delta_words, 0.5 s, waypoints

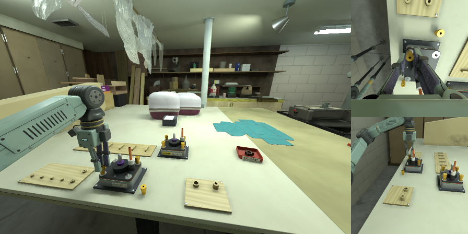R -273 286 362, 0 100 -1, 7 1 100, 18. Base. Camera 377, 0 28 96, 100 0 0

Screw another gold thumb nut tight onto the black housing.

R away 1 cw 62 close 6 B500500500
